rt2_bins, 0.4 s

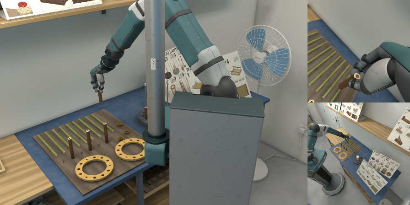R 352 534 1124, 0 0 -100, 51 86 0, 6, tips 15 37 125, 24 58 126, 6 57 125. Base. Camera -846 -12 1764, 85 21 -48, 23 -97 -2

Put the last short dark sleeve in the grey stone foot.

0 184 79 150 129 127 97 255 128 128 128 128 128 128 128 128 128 128 128 128
